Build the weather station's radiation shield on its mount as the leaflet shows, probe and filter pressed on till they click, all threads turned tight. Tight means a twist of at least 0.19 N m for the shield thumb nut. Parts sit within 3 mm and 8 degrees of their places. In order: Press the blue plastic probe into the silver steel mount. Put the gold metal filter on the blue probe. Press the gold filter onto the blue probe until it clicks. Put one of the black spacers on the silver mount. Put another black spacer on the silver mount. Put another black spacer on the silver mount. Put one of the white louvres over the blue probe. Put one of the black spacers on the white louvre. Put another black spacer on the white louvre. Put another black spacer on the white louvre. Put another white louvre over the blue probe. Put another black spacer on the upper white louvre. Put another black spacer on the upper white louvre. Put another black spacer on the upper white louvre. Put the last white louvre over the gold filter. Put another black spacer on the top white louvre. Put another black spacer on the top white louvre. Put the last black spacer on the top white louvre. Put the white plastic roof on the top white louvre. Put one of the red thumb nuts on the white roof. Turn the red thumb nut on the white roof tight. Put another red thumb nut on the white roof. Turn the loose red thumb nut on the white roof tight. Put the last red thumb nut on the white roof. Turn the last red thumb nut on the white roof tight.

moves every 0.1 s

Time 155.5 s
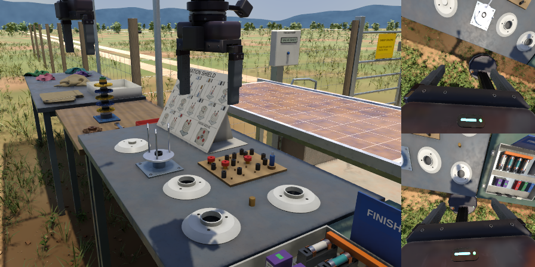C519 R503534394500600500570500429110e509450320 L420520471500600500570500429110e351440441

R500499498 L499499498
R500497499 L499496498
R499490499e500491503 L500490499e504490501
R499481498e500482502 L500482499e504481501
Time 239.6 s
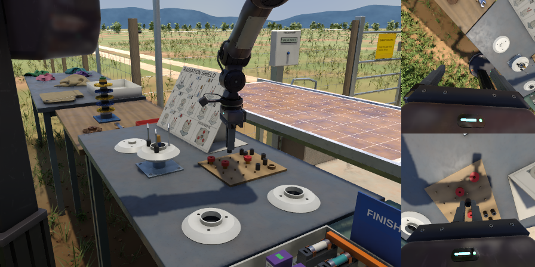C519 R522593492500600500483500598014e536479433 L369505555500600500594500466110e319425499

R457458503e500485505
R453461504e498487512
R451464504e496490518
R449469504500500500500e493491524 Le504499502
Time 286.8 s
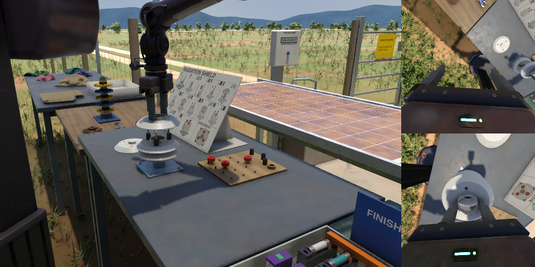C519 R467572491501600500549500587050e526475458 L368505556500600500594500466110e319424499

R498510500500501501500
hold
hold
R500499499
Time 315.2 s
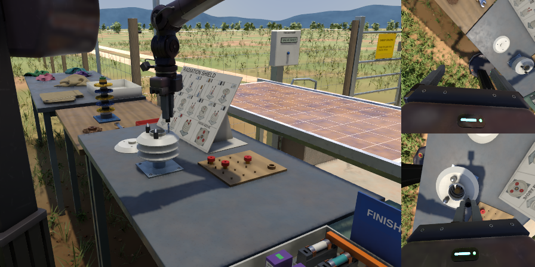C519 R474572496500600500550500586014e528472455 L369505555500600500594500466110e319424499

hold
hold
hold
hold
R501500499
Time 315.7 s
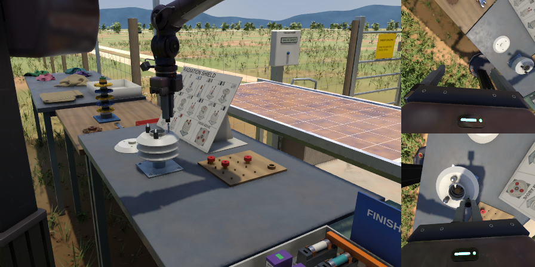C519 R474572496500600500550500586014e528472455 L368505555500600500594500466110e319424499

hold
hold
hold
R500500499
R500501499
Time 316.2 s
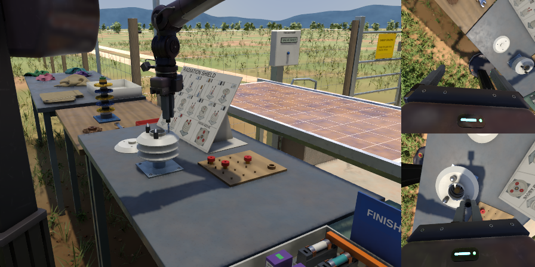C519 R474572496500600500550500586014e528472455 L369505555500600500594500466110e319424499

R500502499
hold
R500501499
R500501499
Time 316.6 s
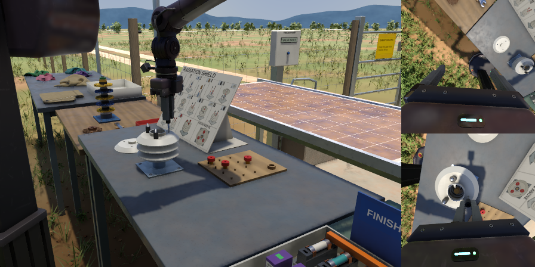C519 R474573496500600500550500586014e527473456 L369505555500600500594500466110e319424499

R500502498
R500503498
hold
hold
hold
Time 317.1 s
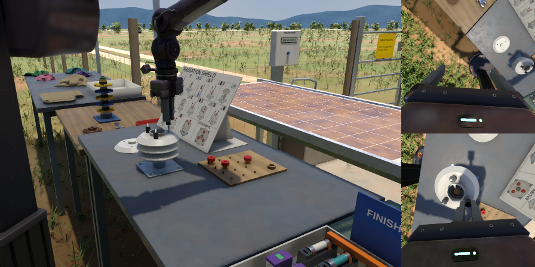C519 R475574496500600500550500586014e527474456 L369505555500600500594500466110e319424499

R500506499
R500513499
R500514499
R501511499500500500510
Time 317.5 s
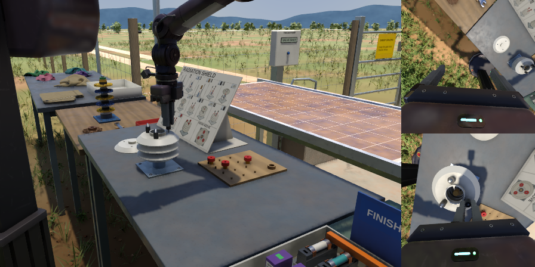C519 R475579496500600500550500586014e527476456 L369505555500600500594500466110e319424499

R500507499
R500503499
hold
hold
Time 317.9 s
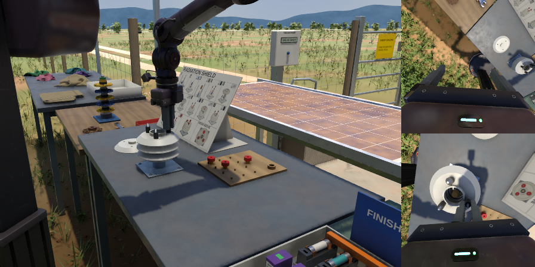C519 R475581496500600500550500587014e527477457 L369505555500600500594500466110e319424499

hold
hold
hold
hold
hold
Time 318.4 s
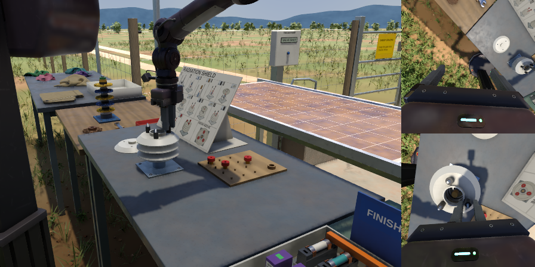C519 R475581496500600500550500586024e527477457 L369505555500600500594500466110e319424499

R500490498
R499481499
R494478505
R488480512500499500516
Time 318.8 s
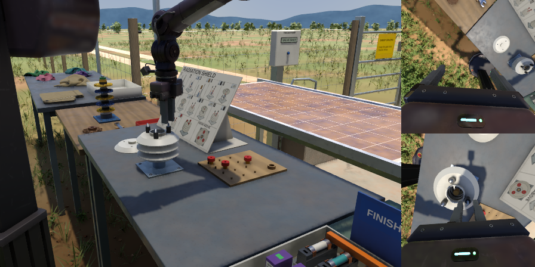C519 R474574497500600500550500586024e527474457 L369505555500600500594500466110e319424499

R476488525500498500500
R465499536500498500500e467500542
R460508542500498500500
R461515542500498500500
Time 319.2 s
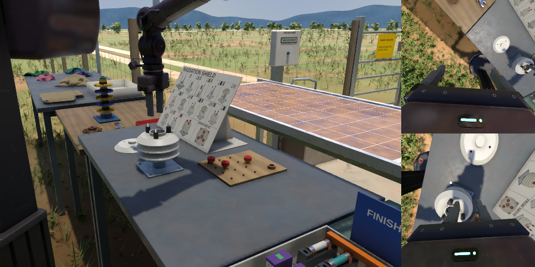C519 R460573512500600499548500588040e514474472 L369505555500600500594500466110e319424499

R462522539501497500500
R465528536501497500500
R468533533501498500500
R470536531e448523518
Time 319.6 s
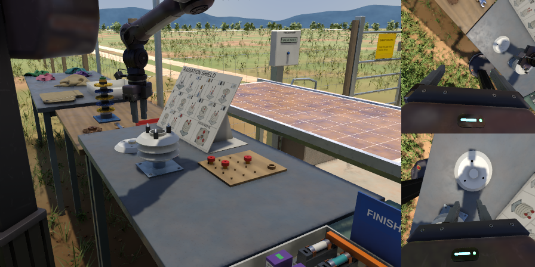C519 R444585529500600499544500590040e493483485 L368505556500600500594500466110e319424499

R476535526501499500500e451522512
R482533520501498500500e456522506
R490528512
R497520505
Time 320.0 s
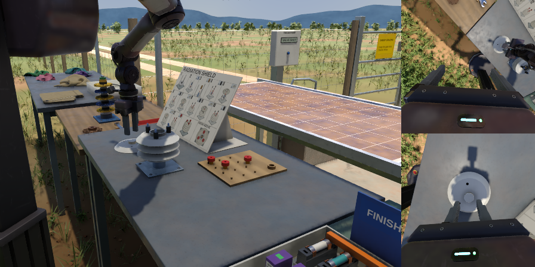C519 R435600539500600499543500590040e475492489 L368505556500600500594500466110e319424499

R501511500
hold
hold
hold
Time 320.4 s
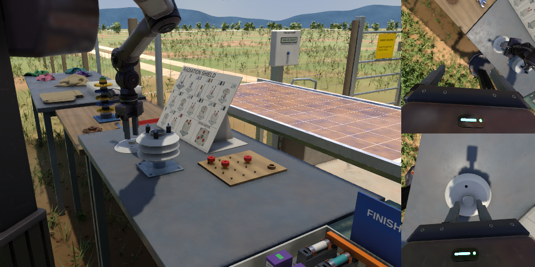C519 R435603540500600500543500590040e473494488 L369505555500600500594500466110e319424499

hold
hold
hold
R502499497
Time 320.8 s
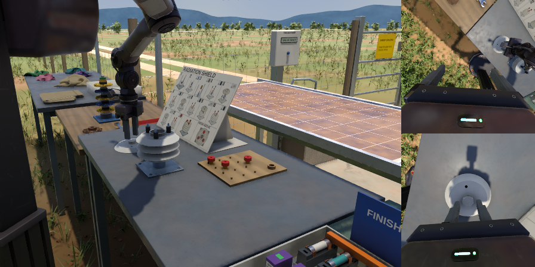C519 R435603540500600500543500590040e473494488 L368505556500600500594500466110e319424499

hold
hold
hold
hold
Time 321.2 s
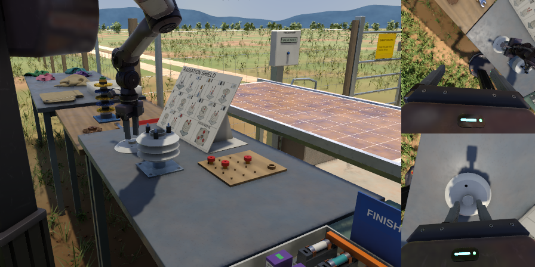C519 R435603539500600500543500590040e473494488 L368505555500600500594500466110e319424499

R500504499500498500500
R500509499500497500500
R501511498500497500500
R501510498500499500484
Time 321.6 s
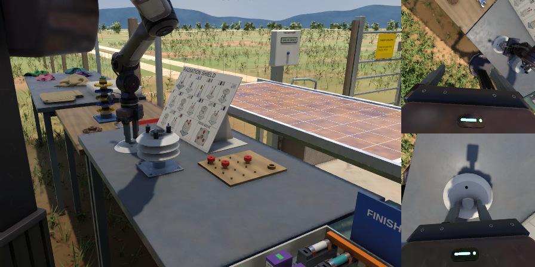C519 R435607540500600500539500592040e471496488 L368505556500600500594500466110e319424499

R500507498
R501503498
hold
hold
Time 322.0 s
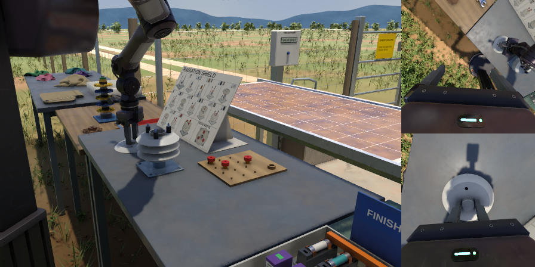C519 R435609539500600500540500592030e470498488 L368505555500600500594500466110e319424499

R501499498
hold
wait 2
R501490498
R501479497
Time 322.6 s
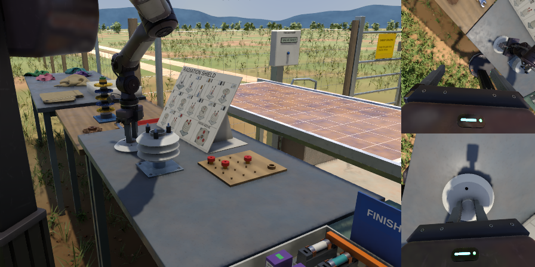C519 R435606539500600500540500592029e471497488 L368505556500600500594500466110e319424499

R505464492
R510452484e536469501
R515448477500502501500e542466497
R518450472
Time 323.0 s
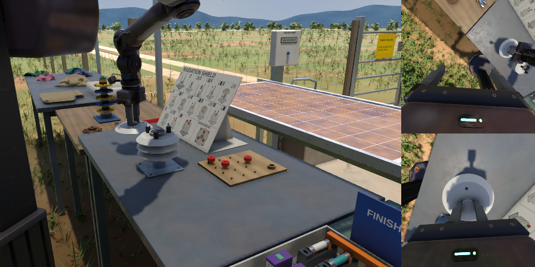C519 R440586532500600501541500591029e486484488 L368505556500600500594500466110e319424499

R521454467499502500500
R524459462499503500500
R527468457500504500500
R531478453500504500500e541485473
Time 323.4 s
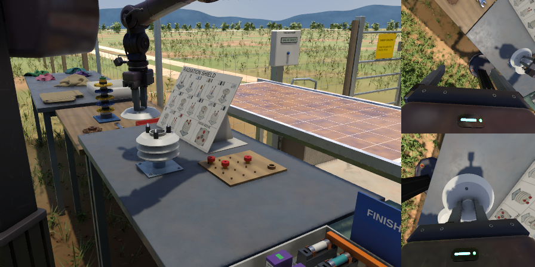C519 R451570515500600501545499589029e506475479 L368505556500600500594500466110e319424499

R533488450499503500500e536481471 Le504499503
R532496450499503500500e532486469
R528504455499504500500e527497470
R523510463
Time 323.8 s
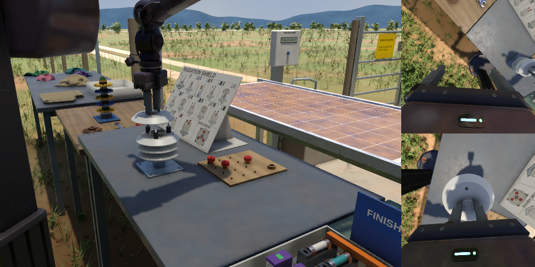C519 R464569495500600500550500587029e521469465 L369505555500600500594500466110e319424499

R515514477500501500500
R506515490500501500500
R502510496
R500503499
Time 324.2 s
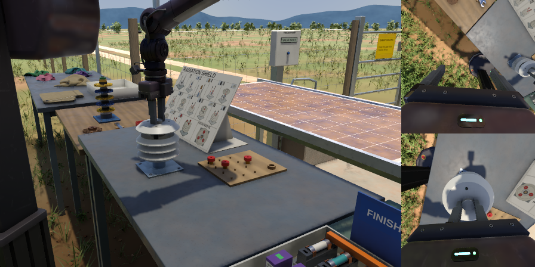C519 R467574491500600500551500586029e525473460 L369505556500600500594500466110e319424499

hold
hold
hold
hold
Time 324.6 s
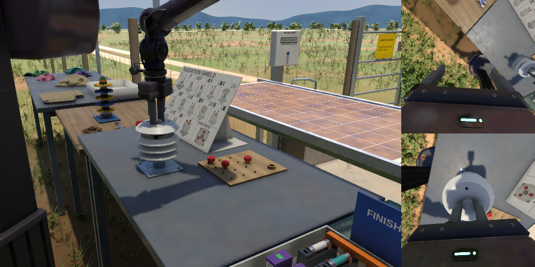C519 R466574491500600500551500586029e525473460 L368505555500600500594500466110e319424499

R500500499
R500501499
R500501499
R500501499
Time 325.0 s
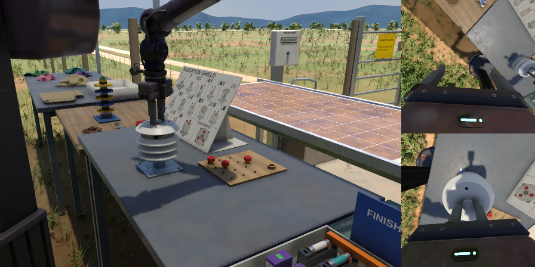C519 R466575491500600500551500586029e525473460 L369505556500600500594500466110e319424499

R500501499
R500501499
R500502499
R500503499
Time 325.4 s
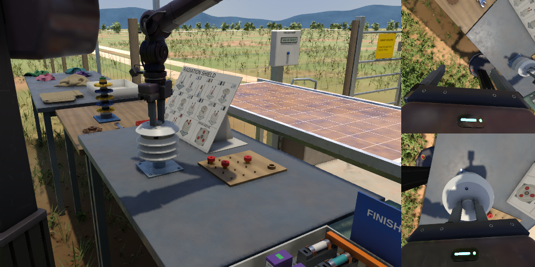C519 R466576491500600500551500586029e524473460 L369505555500600500594500466110e319424499

hold
hold
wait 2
R500502498
R500504498500500500510
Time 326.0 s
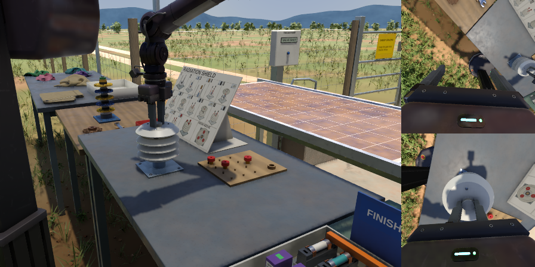C519 R466577491500600500551500586029e524474460 L368505555500600500594500466110e319424499

R500503499
R501502499
hold
hold
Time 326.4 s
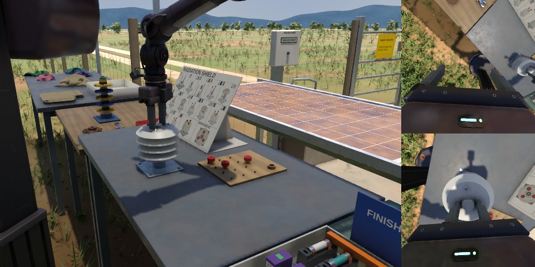C519 R466578491500600500551500586039e524475460 L369505555500600500594500466110e319424499

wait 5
R499500499
hold
hold
hold
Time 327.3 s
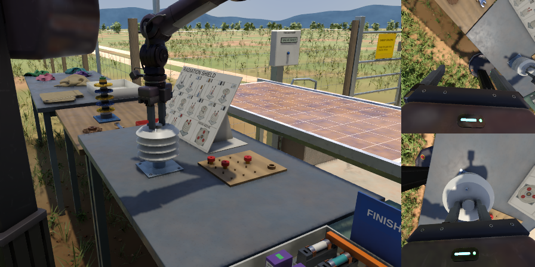C519 R466578491500600500551500586039e524475461 L368505555500600500594500466110e319424499

R501492499500499500500
R504485499500496500500
R514484500500483500500
R524488501500468500496e510485484
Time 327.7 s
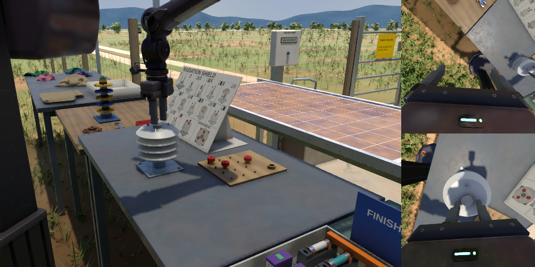C519 R469573492500600500540500592039e526472458 L368505556500600500594500466110e319424499

R533494501500458500500e511484481
R537499501500453500500e512489478
R539505502501450500500e511493478
R538510501500450500500e507496484
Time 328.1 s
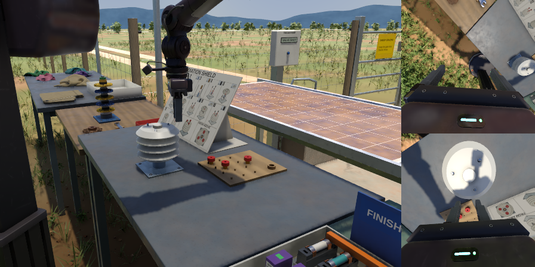C519 R484573493500600500472500596035e531467448 L369505555500600500594500466110e319424499

R538516502500450500500e504498490
R537524502501451500500e503504493
R534532502501455500500e504518493
R530538501500460499500e503530494 Le503500502
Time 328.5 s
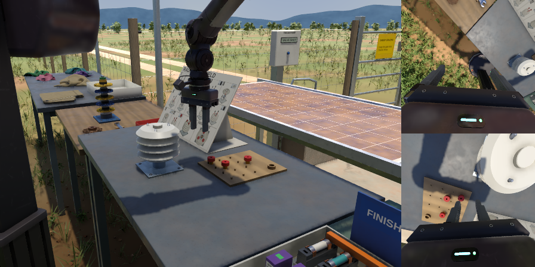C519 R501584494500600500415500553035e533469444 L369505555500600500594500466110e319424499

R523537500500469499500e501532496
R516533500501478500500e499525499
R508527499501487500500e497517504
R503520499501494500500
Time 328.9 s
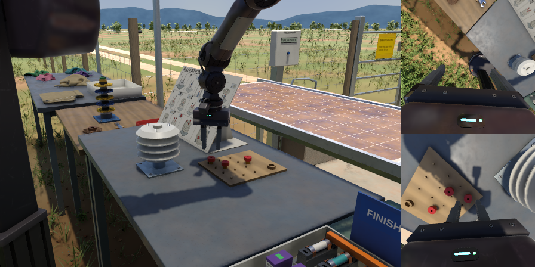C519 R509599494500600500402500520035e533480443 L369505555500600500594500466110e319424499

R500510500
hold
hold
R500499499
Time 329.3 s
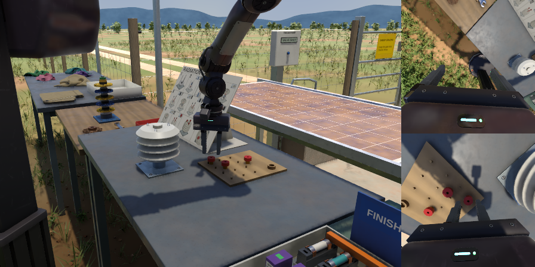C519 R509602494500600500402500519035e533482444 L369505555500600500594500466110e319424499

R500500499500499500500
R500504499500497500500
R499509499500495500500
R499511499500495500500
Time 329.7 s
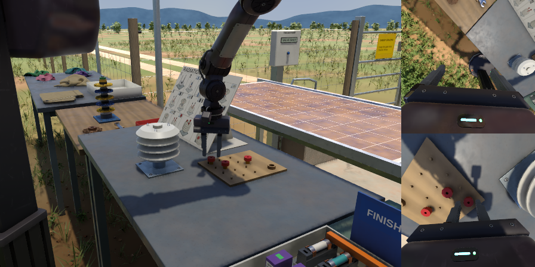C519 R509604494500600500401500513035e532483445 L369505555500600500594500466110e319424499

R499511499500498500465
R500507499
R499503499e498506502
Re499505500
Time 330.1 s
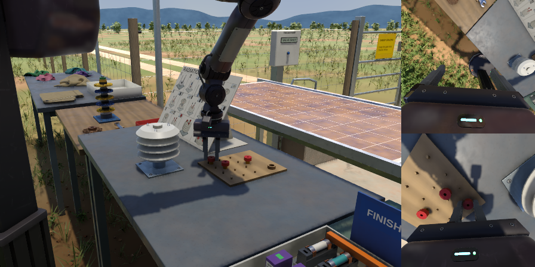C519 R509607494500600500401500513025e531485446 L369505555500600500594500466110e319424499

hold
hold
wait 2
R500492498
R499481498500498500500
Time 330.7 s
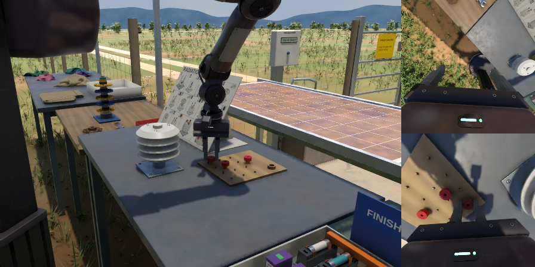C519 R509606494500600500401500513025e532485445 L369505555500600500594500466110e319424499

R494464500500493500500
R488452499500485500500
R480447499500475500500
R472449500500467500500
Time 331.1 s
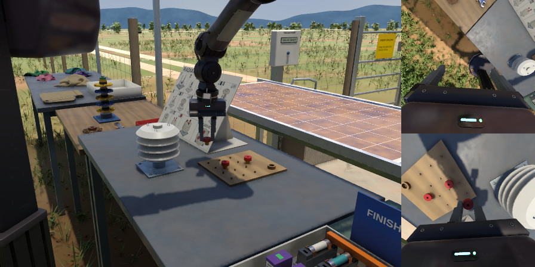C519 R504587494500600501401500489025e534476440 L369505555500600500594500466110e319424499

R466456501499459499500
R462464500499454499500e492478521
R461474501500452500500
R461483500500452500500
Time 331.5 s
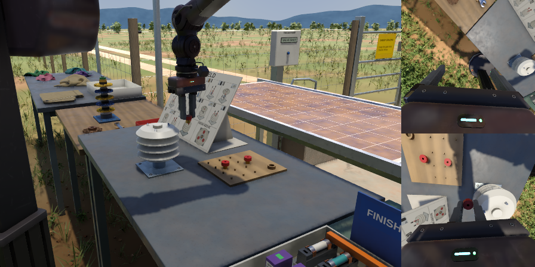C519 R488571495500600501429501429025e532467447 L369505556500600500594500466110e319423499

R461489499499452500500
R462493500499452500500
R463497500500454501500e482493528
R466499500500458501500e480493527
